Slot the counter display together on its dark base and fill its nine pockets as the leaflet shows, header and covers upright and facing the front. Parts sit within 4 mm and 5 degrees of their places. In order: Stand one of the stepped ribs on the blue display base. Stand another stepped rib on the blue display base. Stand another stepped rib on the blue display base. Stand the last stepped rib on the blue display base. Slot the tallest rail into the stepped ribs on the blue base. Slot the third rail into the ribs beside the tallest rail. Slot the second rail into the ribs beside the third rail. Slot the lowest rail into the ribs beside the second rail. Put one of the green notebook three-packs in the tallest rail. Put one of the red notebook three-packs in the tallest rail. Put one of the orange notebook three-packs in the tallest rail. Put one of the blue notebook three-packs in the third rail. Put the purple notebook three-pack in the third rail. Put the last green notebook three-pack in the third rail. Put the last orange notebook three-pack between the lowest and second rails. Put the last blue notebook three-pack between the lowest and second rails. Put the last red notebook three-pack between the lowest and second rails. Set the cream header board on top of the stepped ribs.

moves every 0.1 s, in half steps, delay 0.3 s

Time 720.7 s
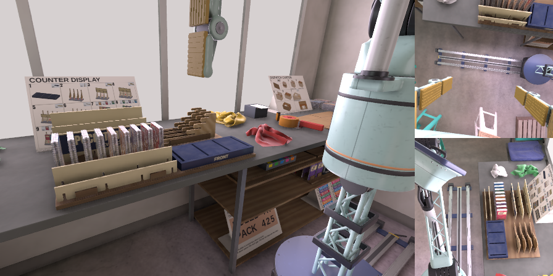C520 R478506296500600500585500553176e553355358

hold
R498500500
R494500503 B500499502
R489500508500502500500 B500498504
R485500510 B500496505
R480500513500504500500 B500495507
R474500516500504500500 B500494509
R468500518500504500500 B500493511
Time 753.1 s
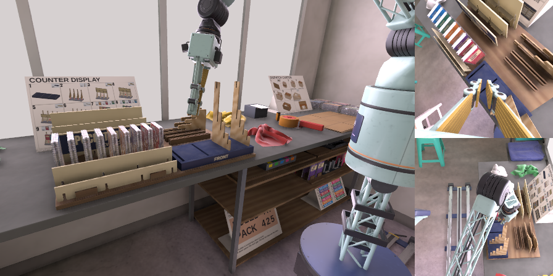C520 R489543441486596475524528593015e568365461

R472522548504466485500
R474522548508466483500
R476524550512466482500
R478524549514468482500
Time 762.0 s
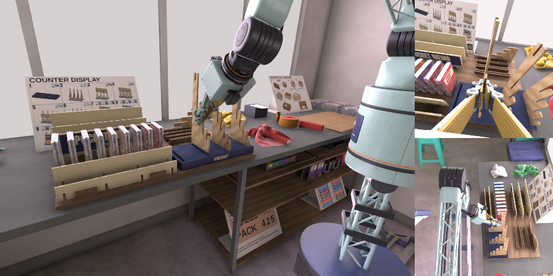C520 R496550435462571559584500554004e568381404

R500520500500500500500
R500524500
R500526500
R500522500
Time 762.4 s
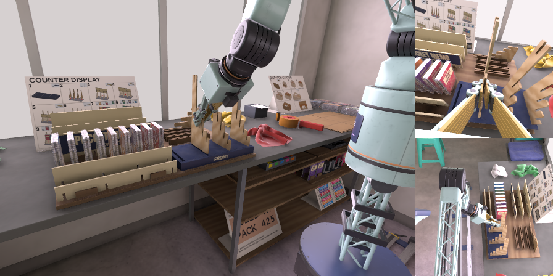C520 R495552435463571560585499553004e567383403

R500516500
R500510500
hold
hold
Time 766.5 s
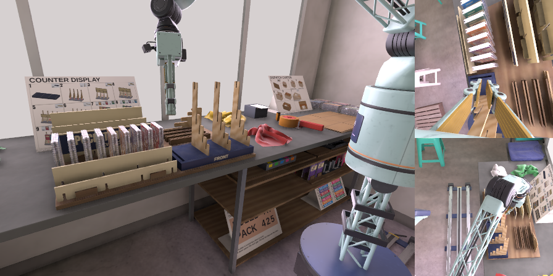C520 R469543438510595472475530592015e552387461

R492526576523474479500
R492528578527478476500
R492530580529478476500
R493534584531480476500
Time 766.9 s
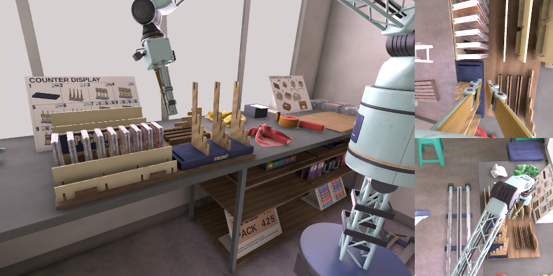C520 R467547453528595486460524588015e543402462

R494536588533484475500
R494536590535486475500
R494538590535488477500
R495538583534492479500
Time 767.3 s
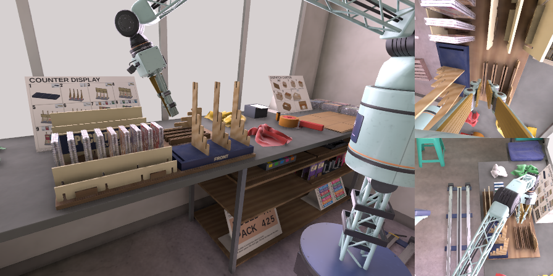C520 R465552470543590508450517585015e534423462

R496536577532496482500
R498530557524496487500
R499520536517496492500
R500508516512496496500
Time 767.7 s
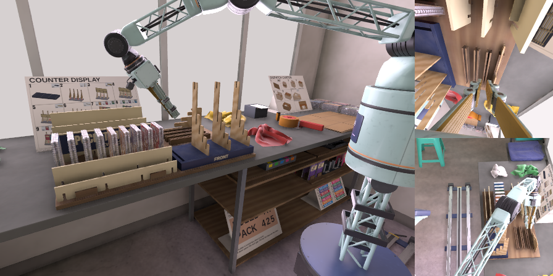C520 R464559488555579528447507584015e527450463

hold
hold
hold
hold
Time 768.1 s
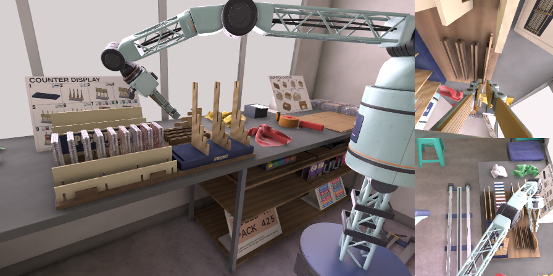C520 R464563497560571537446501584015e526467463

hold
R504506503
R513514508
R524526515
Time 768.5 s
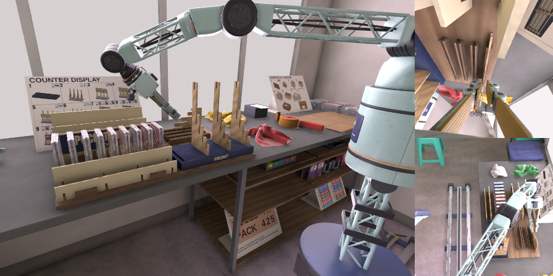C520 R464563497560571538446500584015e526467463

R529534518
R531536518
R526532517
R520522513
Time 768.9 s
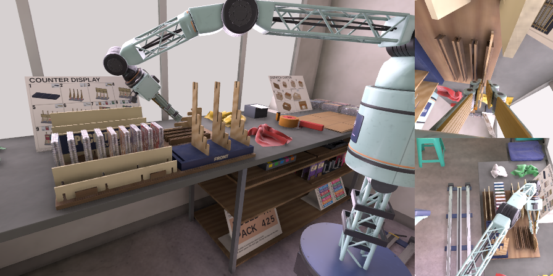C520 R466566499560570539445500584015e526464463

R511514509
R504506503
hold
hold
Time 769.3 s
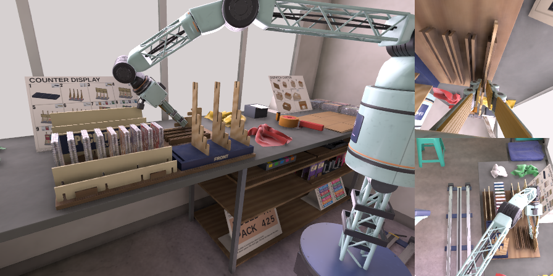C520 R472573502560570539445500584015e526460465

R502500500500502500485
hold
R500500500500500500500
hold
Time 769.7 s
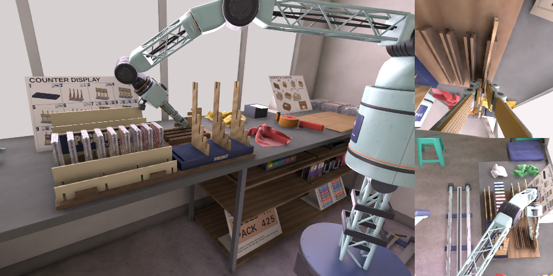C520 R472574502559571539446500584015e526459466

hold
hold
R500496500
R500472500
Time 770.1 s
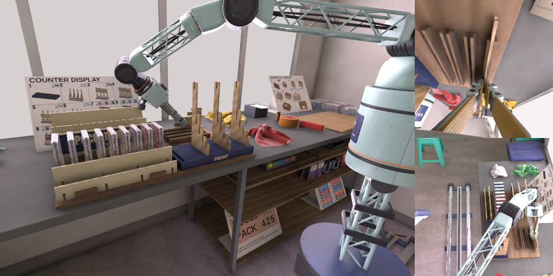C520 R472574502560571538446500584004e526459466

R498448500498500502500
R490434499491504509500
R480438501484508518500
R472448500477512525500
R469456496473514528500
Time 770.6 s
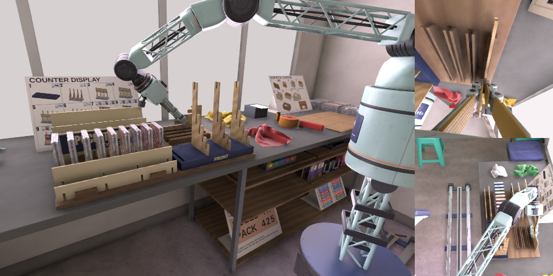C520 R472569502559571539446500584004e527454466

R469460494474516530500
R471462492474518532500
R472458490474518532500
R474458487474520532500
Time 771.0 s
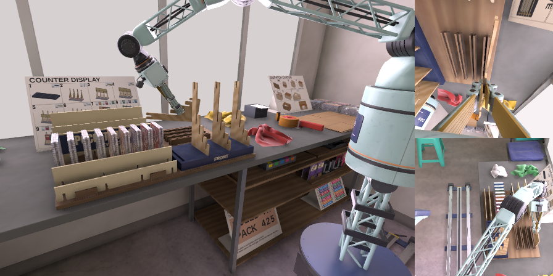C520 R467558502550583526451503587004e531436472

R476460483474522532500
R477460481476522531500
R481460478476522531500
R483460476478524531500
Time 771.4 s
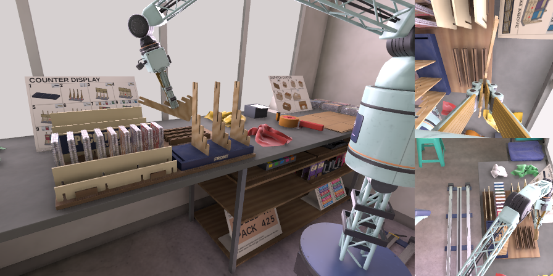C520 R462550500534594506460508591004e538417480

R484460472480526529500
R488460467481528527500
R491462465481530527500
R493464461483530526500
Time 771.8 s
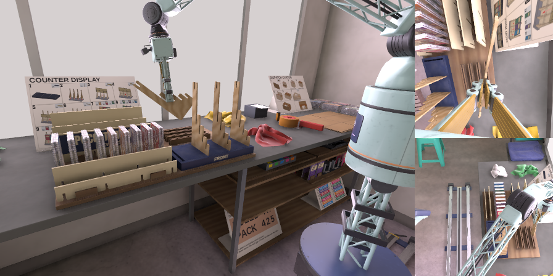C520 R458542495513598488473515595004e547399486

R496466458487530524500
R498468454489532522500
R501470449491534521500
R505470445493534521500
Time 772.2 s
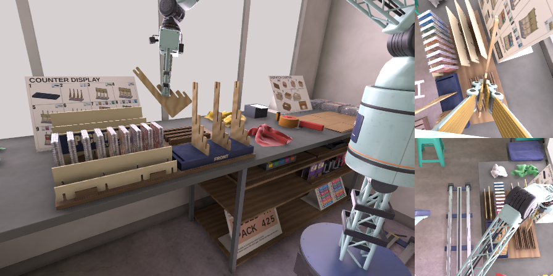C520 R456535488491597476489523597004e557383488

R508474440496534519500
R512478438500536518500
R513484432504536516500
R517488431508536513500
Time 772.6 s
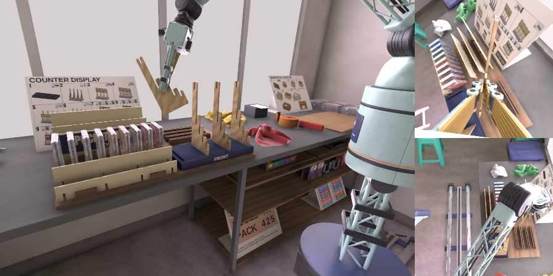C520 R456529478470592475508529595004e566370483

R520494439509530509500
R517498445511526509500
R515502450509522507500
R519508445513524506500
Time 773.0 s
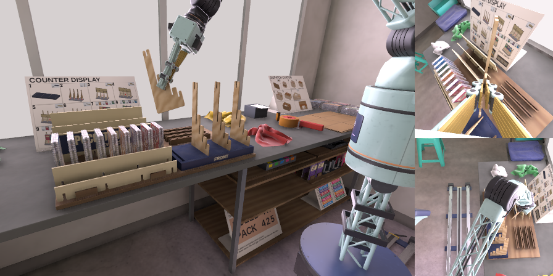C520 R459525464454587486529530591004e573360469

R527516442515526506500
R525516434519530506500
R529530430523532503500
R531536429526534501500
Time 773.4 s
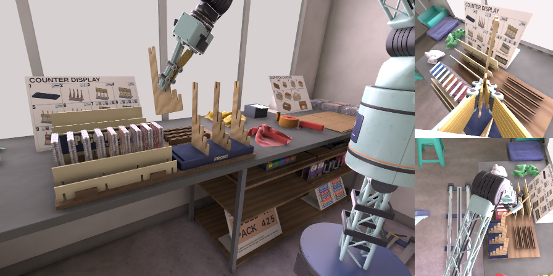C520 R462525453448585501543526586004e576357455

R529540430527534503500
R527544434527534503500
R526550438526534501500
R523558442524534499500
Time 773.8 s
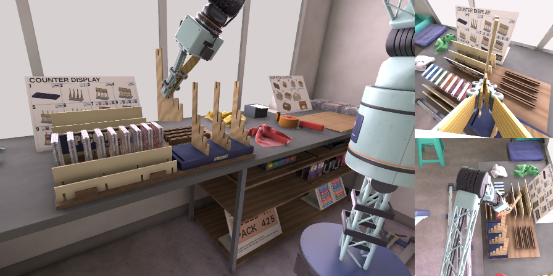C520 R468529440447581524560516578004e575361434

R519562449522532499500
R515562462516524500500
R507556479510512501500
R501540494
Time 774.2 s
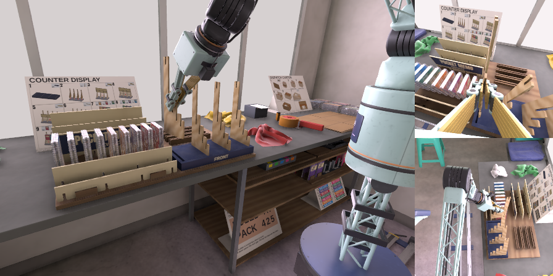C520 R473539427456575549578504563004e569376410

R500520500
R500504500
hold
hold
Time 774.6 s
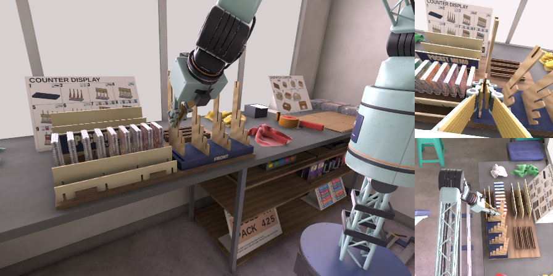C520 R475550422462570561585499553004e564391399

R500506500498502498500
R500512500
R498518500
R500520500
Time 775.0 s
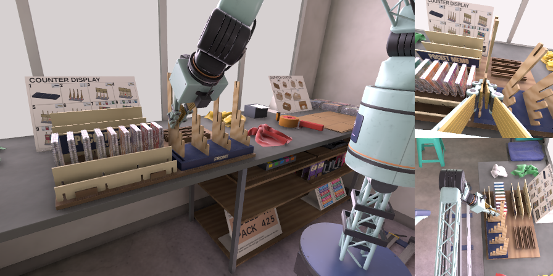C520 R475550422462571560584500554004e563390399

R500524500
R500526500
R498522498
R500516498
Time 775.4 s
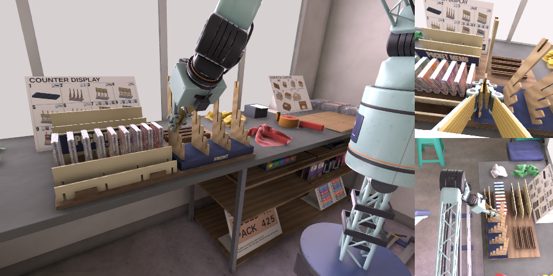C520 R475554422463571560585499553004e562393399

R500508500
hold
hold
R500504500500500498510
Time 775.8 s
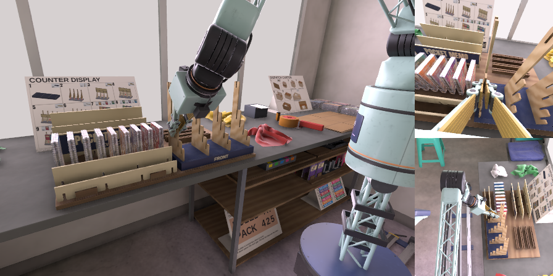C520 R475558422463571560585499553004e560396398

R500504500500500500503
R502498498
R507488491
R513474478
